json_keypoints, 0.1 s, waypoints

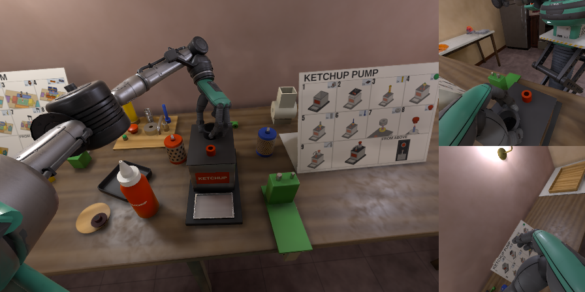R 421 -266 584, 45 82 -37, 79 -55 -26, 96, tips 15 -12 123, 21 106 124, 4 106 125, -13 107 122, -28 104 102. L 500 232 160, -47 7 -88, 24 97 -5, 32, tips 14 -23 124, 24 -66 125, 7 -74 124, -10 -43 56, -22 -42 51. Base. Head 22 39. Camera 125 31 518, 65 29 -70, 37 -93 -4
{"right": {"points": [367.5, -363.6, 628.5, 375.1, -233.8, 599.2, 467.2, -297.7, 569.4], "thumb": [14.9, -12.0, 123.1], "index": [21.1, 105.6, 124.2], "middle": [3.9, 106.3, 125.3], "ring": [-12.5, 106.7, 121.6], "little": [-28.1, 104.4, 102.2]}, "left": {"points": [555.8, 224.0, 265.8, 506.0, 257.3, 158.6, 493.5, 206.9, 161.3], "thumb": [14.4, -23.4, 123.6], "index": [23.9, -66.4, 124.7], "middle": [6.6, -74.4, 124.1], "ring": [-10.0, -43.1, 55.9], "little": [-21.9, -41.5, 50.8]}, "base": [0.0, 0.0, 0.000], "head": [0.386, 0.682]}

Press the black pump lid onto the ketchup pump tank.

{"right": {"points": [366.8, -362.7, 629.0, 374.8, -233.0, 599.3, 466.6, -297.4, 569.5]}, "left": {"points": [555.6, 226.5, 264.8, 503.7, 252.3, 158.0, 494.7, 215.6, 160.2], "thumb": [16.5, -52.5, 113.6], "index": [23.0, -59.3, 123.3], "middle": [5.7, -51.5, 115.6], "ring": [-10.1, -43.3, 55.8], "little": [-21.2, -40.6, 51.7]}, "base": [0.0, 0.2, 0.000]}
